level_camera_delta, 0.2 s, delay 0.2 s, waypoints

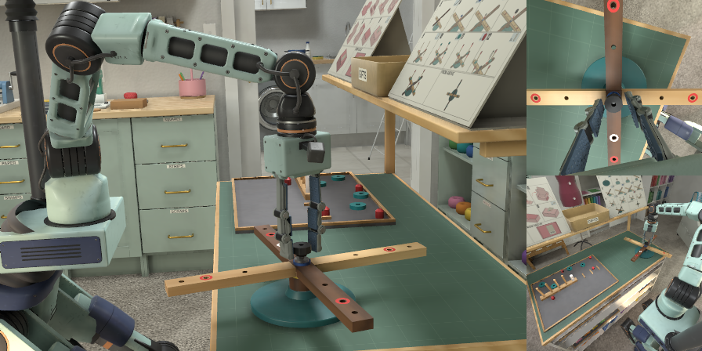R 49 345 995, 1 100 0, -84 0 -54, 45. Base. Camera 1204, -1 22 97, 100 4 0

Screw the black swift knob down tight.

R500500501500500500477 B501501499
